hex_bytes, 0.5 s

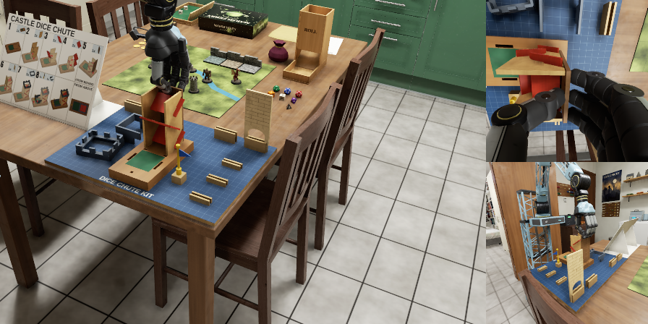R -178 633 1285, 6 99 10, 43 -11 89, 0, tips 0 -13 175, 30 10 178, 0 10 178, -30 9 178. Base. Camera 855, 3 57 82, 100 -5 0

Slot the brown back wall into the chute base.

7F9803820800800800FFF80069F8C48008BE8578008AF8538008D8864800800800
